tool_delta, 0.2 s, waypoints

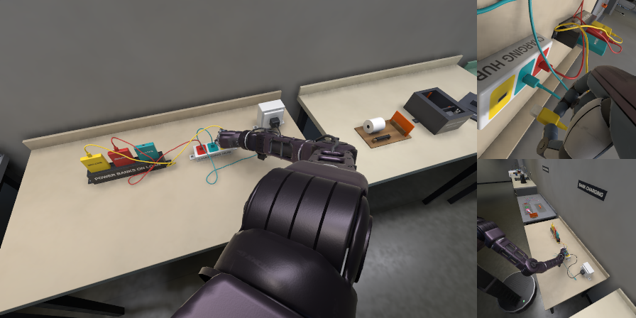R -57 622 584, -32 37 87, -92 9 -37, 4, tips 16 26 90, 15 49 91, 6 38 52, -8 36 47, -19 36 43. Base. Head -61 53. Camera 718, 0 80 60, 100 0 0

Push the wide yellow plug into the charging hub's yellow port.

R512502515500500500496t500512493i502489493m500500500r500500500l500500500 B500500500 E501500
